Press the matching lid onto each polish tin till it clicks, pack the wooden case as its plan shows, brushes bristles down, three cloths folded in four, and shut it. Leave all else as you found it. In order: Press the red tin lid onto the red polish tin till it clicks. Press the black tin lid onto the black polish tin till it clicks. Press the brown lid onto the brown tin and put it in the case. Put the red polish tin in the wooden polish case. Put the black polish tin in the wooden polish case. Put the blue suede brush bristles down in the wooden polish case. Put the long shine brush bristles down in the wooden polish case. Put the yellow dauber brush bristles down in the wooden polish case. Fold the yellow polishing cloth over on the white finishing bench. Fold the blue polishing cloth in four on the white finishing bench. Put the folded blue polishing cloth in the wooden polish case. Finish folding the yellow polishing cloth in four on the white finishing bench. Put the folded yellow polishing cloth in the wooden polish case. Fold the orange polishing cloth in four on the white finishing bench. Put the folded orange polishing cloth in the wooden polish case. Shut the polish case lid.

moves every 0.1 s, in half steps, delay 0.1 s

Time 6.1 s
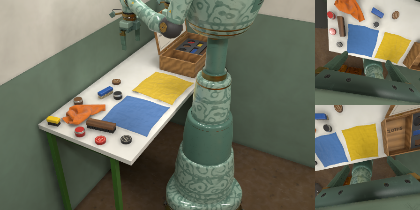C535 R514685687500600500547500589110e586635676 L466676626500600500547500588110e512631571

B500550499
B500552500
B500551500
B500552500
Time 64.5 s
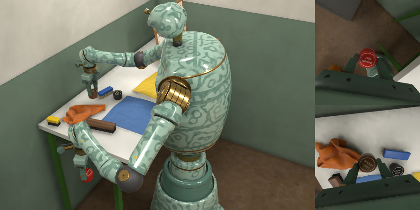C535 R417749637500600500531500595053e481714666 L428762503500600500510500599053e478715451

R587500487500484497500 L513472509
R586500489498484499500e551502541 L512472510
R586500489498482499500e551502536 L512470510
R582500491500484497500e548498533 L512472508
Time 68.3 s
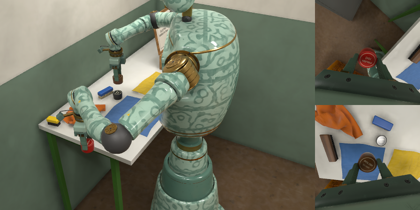C535 R449724635500600500512500599053e499667689 L432727509500600500512500599053e470668448

B498492486
B498492484
B498492483
B498491483
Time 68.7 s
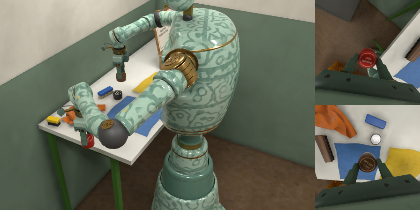C535 R454724642500600500516500599053e506667694 L430727517500600500516500599053e466668455

B498491483
B498491483
B498492484
B498492486
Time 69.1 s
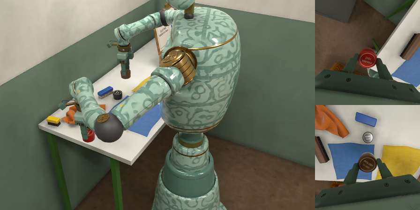C535 R460724651500600500522500598053e514667699 L430727527500600500521500598053e462668462

B499493487
B499495490
B499496492
R501498498 B499497495
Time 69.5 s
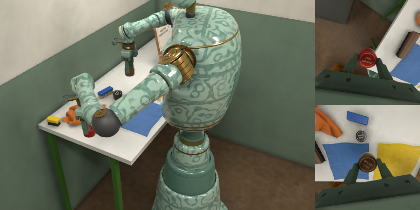C535 R463724655500600500525500597053e519667702 L429727532500600500524500597053e460668467

B500498497
B499495489
B497486473
B494477455
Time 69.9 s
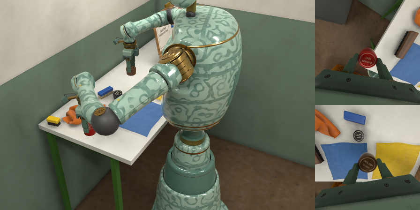C535 R466724658501600500527500596053e525667705 L429727536500600500527500596053e458668472

B492471444
B491469439
B492471445
B494478458
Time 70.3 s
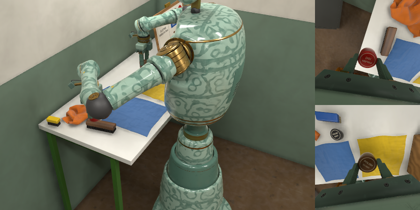C535 R491724683500600499544500590053e554667717 L432727569500600499543501590053e449668499

B497488477
B499494492
B500491500
B501482501
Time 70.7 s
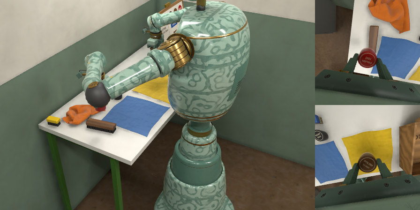C535 R497724688500600500547500588053e562667720 L434727577500600500547500588053e448668507

B501471500
B500463500
B499455500
B500451500
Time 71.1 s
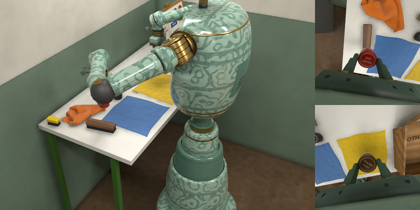C535 R503724699500600500547500588053e569667733 L440727588500600500547500588053e455668519

B500447500
B500446500
B500446500
B500448500
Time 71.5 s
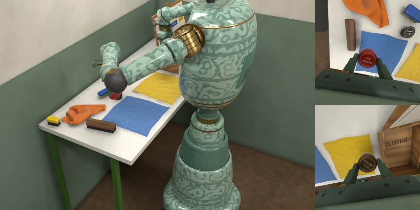C535 R513724719500600500547500588053e580667753 L450727608500600500547500588053e466668539

B500452500
B500458500
B500466500
B500474500
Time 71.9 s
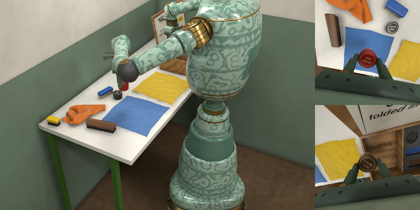C535 R522724736500600500547500588053e588667768 L460727625500600500547500588053e474668555

B500483500
hold
hold
hold
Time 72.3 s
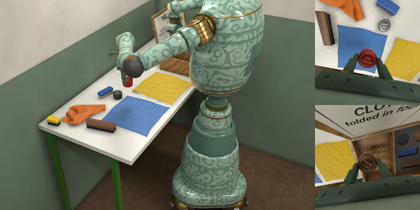C535 R525724741500600500547500588053e590667772 L462727630500600500547500588053e476668559

hold
hold
hold
hold
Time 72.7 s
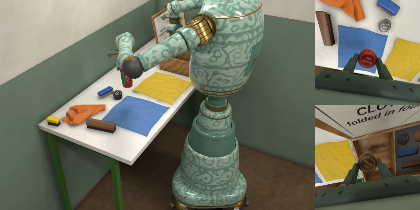C535 R525724741500600500547500588053e590667772 L462727630500600500547500588053e476668559

hold
hold
hold
R505500507
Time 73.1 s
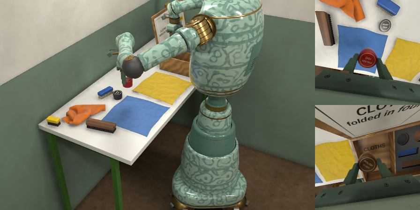C535 R525724741500600500547500588053e590667772 L462727629500600500547500588053e476668559

R510502516
R518504534
R524506549
R530510563
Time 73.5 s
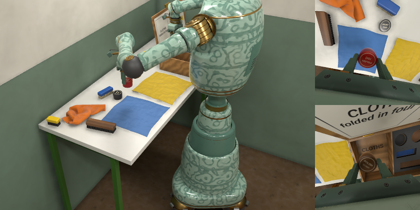C535 R527725745500600500547500588053e596665773 L462727629500600500547500588053e476668559

R535510570
R539510575
R537510577
R536512575
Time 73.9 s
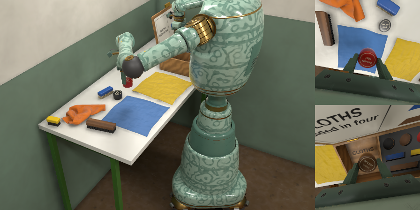C535 R534728760500600499547500588053e606662774 L462727629500600500547500588053e476668558

R536510575
R537512574
R536512575502500501500
R531516574
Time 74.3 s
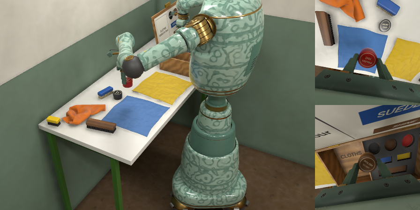C535 R542730776500600499547500588053e613660773 L462727629500600500547500588053e476668558

R530518573
R528518566
R522514558
R515510541
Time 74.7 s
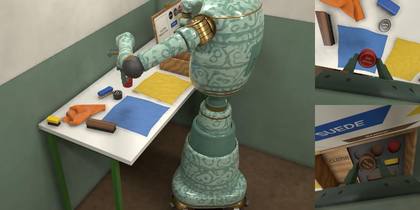C535 R548734792500600500547500588053e615659773 L462727630500600500547500588053e476668559

R510508525
R507502511
hold
R500498500
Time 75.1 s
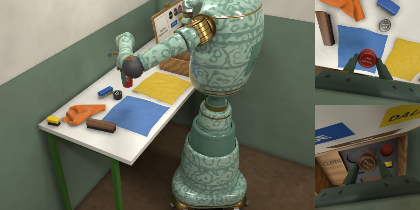C535 R549736796500600500547500588053e615660773 L462727630500600500547500588053e476668559

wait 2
R501502498
R501506498
R502512501
R503516503
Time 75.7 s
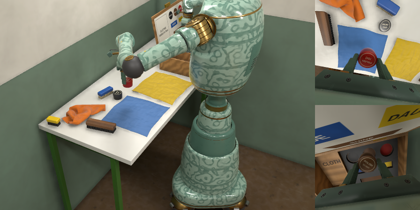C535 R549737796500600500547500588053e615660773 L462727630500600500547500588053e476668559

R505522504
R506526505
R505528504
R503528503
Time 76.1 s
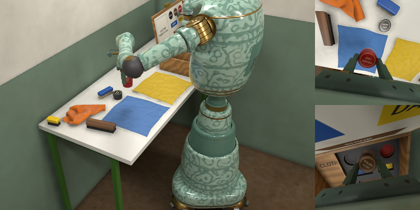C535 R550743797500600500547500588053e614662773 L462727630500600500547500588053e476668559

R502524501
R502520501
R500514500
R500508500
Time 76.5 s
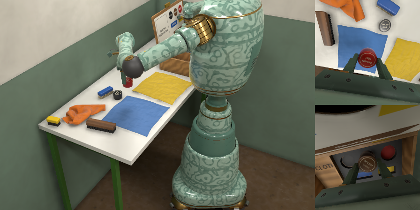C535 R550747797500600500547500588053e613664772 L462727630500600500547500588053e476668559

hold
hold
hold
R501500498
R501504498
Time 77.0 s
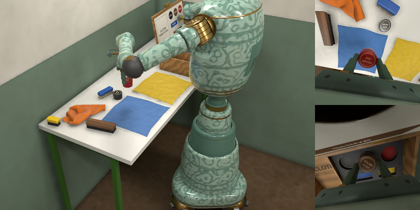C535 R550748797500600500547500588053e613665772 L462727630500600500547500588053e476668559

R500506500
R500506500
R500506500
R501506498
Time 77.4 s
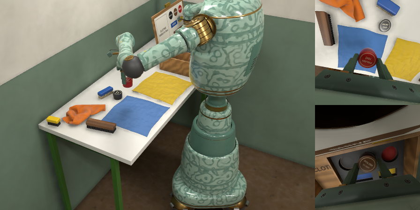C535 R550749797500600500547500588053e612665772 L462727630500600500547500588053e476668559

R501506498
R501506498
R500504500
R500504500
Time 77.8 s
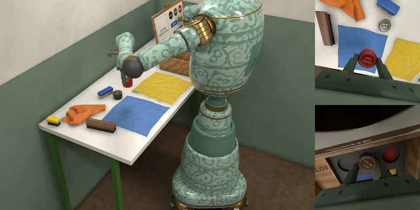C535 R550751797500600500547500588053e612666772 L462727630500600500547500588053e476668559

R500506500
R501506498
R500506500
R500498500
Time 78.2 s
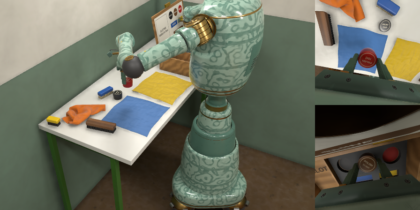C535 R550752797500600500547500588053e611667772 L462727629500600500547500588053e476668559

hold
hold
hold
hold
hold
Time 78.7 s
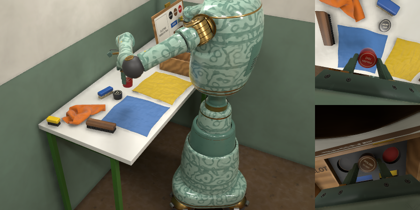C535 R550752797500600500547500588053e611667772 L462727629500600500547500588053e476668559

R501500498500500500511
hold
hold
R502498501
hold
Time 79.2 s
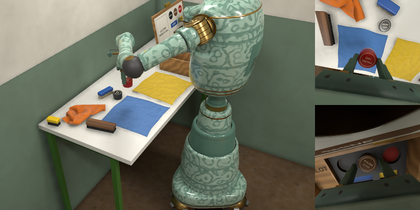C535 R550752797500600500547500588064e612667772 L462727629500600500547500588053e476668559

hold
R500498500
R500490500 L502498501500498500500
R501478498 L505500504500496500500
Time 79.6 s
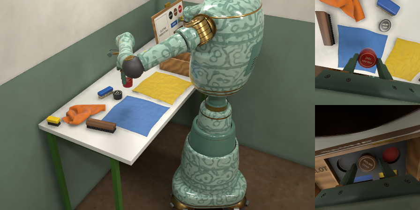C535 R550750797500600500547500588064e612666772 L462727630500600500546500589053e476668559

R501456498 L509500511500494500500
R505438494 L513500516500492500500
R521434478500504500500 L514500520500488500500
R539444457500512500500 L517500520500486500500
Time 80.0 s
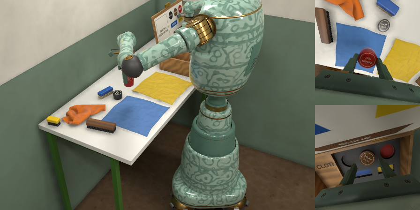C535 R553738794500600501549500587064e617660773 L465727633500600500540500592053e475668561

R555470442498516499500 L519500521500486500500
R564492434498520499500 L517500523500486500500
R567502428498522499500 L516502524500486500500
R567504428498522499500 L516502521502486501500
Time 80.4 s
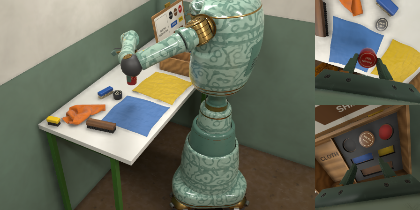C535 R566736781500600501561499579064e629650770 L468728638500600499530501595053e474669566

R568504427497520500500 L516500521502488501500
R568504427499520502500 L517500523501486498500
R567504428500520500500 L517500523501486498500
R567504428498522499500 L517502523500486500500
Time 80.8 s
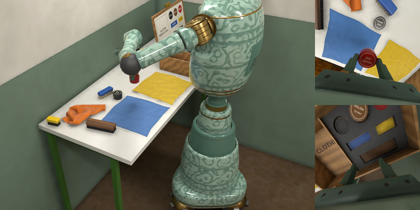C535 R578737768500600501571500571064e637640767 L471728642500600500522500598053e473670570

R567504428498522499500 L517500523500486500500
R564504428500522500500 L517500523500486500500
R561508426500520500500e521474484 L517500523500488500500
R555514423498522499500e515492489 L516502521500486500500
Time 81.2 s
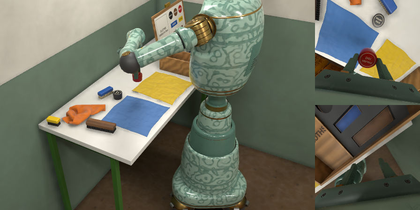C535 R592738753500600501581500559064e642632763 L475728647500600500512500599053e471670575

R534530424498524499500 L516500521500486500500
R514544422500526500500 L517500523500486500500
R498554425500524500500 L516500524500486500500
R490560426500524500500 L517502523500486500500
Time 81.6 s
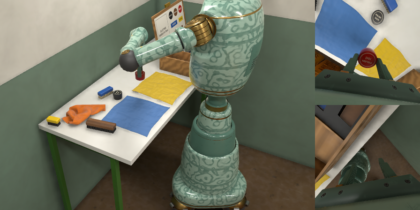C535 R596747737500600500590500544064e639641766 L478729652500600499502501600053e471671580

R486562427500524500500 L517500523503488500500
R484560429500524500500 L517500523503488500500
R485554435499522502500 L516500521500488500500
R489546446499520502500 L513502516500488500500
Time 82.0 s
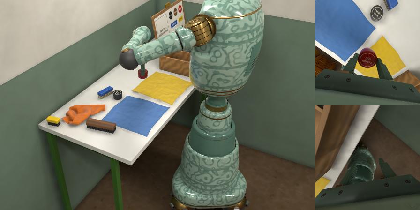C535 R593759722500600500596500528064e630662768 L481729656500600500493500600053e470671585

R493534459500514500500 L509500511500492500500
R496520473500508500500 L505500507500494500500
R498508487500504500500 L502498504
hold
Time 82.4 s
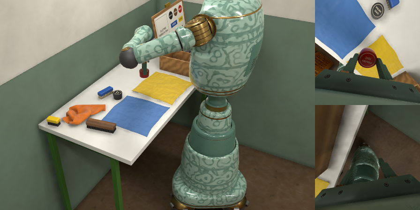C535 R591764716500600500598500521064e626671767 L483729658500600500488500599053e470672587

hold
hold
L501500498
Re514502493
Re526506485
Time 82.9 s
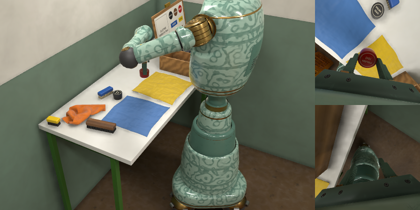C535 R591764716500600500598500521064e627671766 L483729658500600500488500599053e470672587

Re530508483
Re530508483
Re530510481
Re531510479
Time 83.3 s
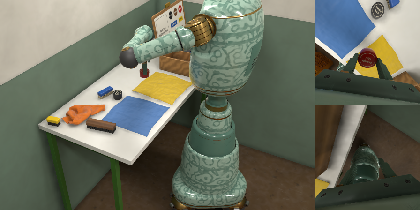C535 R591764716500600500598500521064e633673763 L483729658500600500488500599053e470671587

Re531510479
Re534510476
Re535512472 L500498500
Re536514467
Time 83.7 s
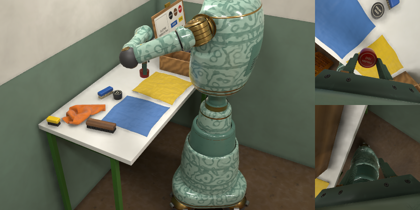C535 R591764716500600500598500521064e640675758 L483729658500600500488500599053e470671587

Re541516461
R500500500e543520453
Re545522444
Re547524435
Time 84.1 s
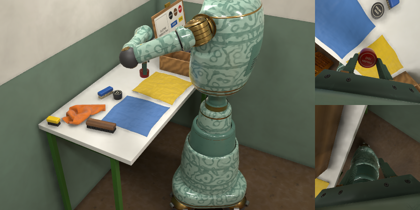C535 R591764716500600500598500521064e649679748 L483729658500600500488500599053e470671587

Re548528422
Re546532413
Re542534402
Re534534392
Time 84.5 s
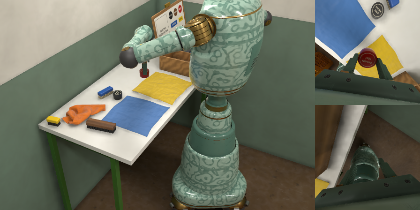C535 R591764716500600500598500521064e658685731 L483729658500600500488500599053e470672587

R500500500e525534385
R502500501e513536380
Re502536375
Re489532380
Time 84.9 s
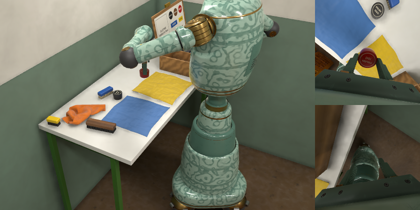C535 R591764716500600499598500521064e662692707 L483729658500600500488500599053e470672587

R501500498e488520419
R501500498
hold
hold
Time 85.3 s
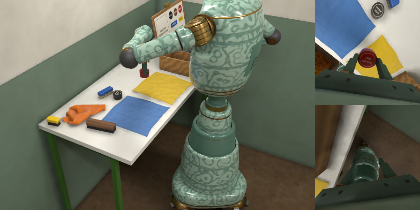C535 R592764716500600500598500521064e660694696 L483729658500600500488500599053e470672587

hold
hold
B500500498
B500499496
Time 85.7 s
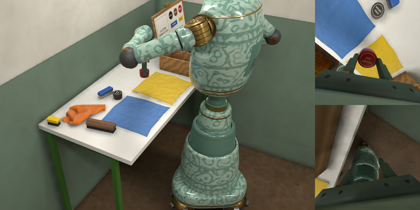C535 R592764716500600500598500521064e660694696 L483729659500600500488500599053e470672587

B500498493
B501498490
B501497488
B501497486
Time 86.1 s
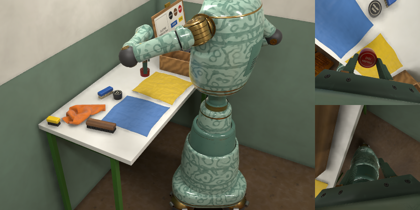C535 R594764717500600500598500518064e662694695 L484729662500600500491500600053e469672591

B501496484
B501496483
B501496483
B501497483
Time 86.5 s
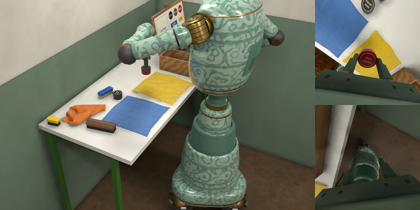C535 R598764717500600500599500513064e665694693 L485729668500600500495500600053e467672598

B501497483
B500496484
B500496485
B501497486
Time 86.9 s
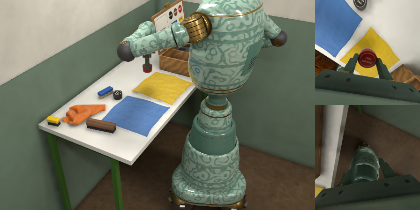C535 R603764718500600500600500508064e668694690 L487729675500600500501500600053e466672605

B501498488
B501498491
B500498494
B500499496
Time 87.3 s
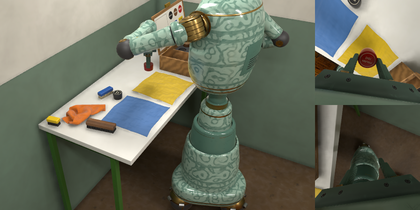C535 R604764718500600500600500506064e669694689 L488729678500600500503500600053e465672609

hold
B500500498
B500499496
B501498492
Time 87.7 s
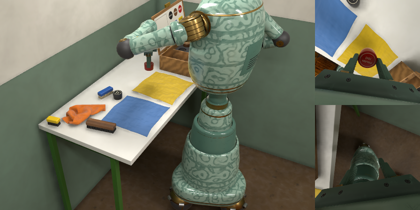C535 R605764718500600500600500505064e670694688 L488729678500600500504500600053e465672610

B501498490
B501497488
B500497486
B501497484
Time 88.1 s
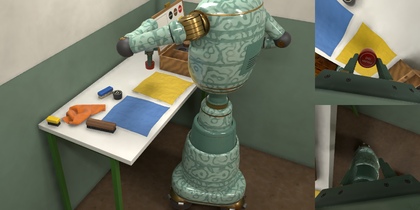C535 R608764718500600500600500502064e672694686 L490729683500600500507500600053e464672615

B501496483
B501496483
B501496482
B501496483
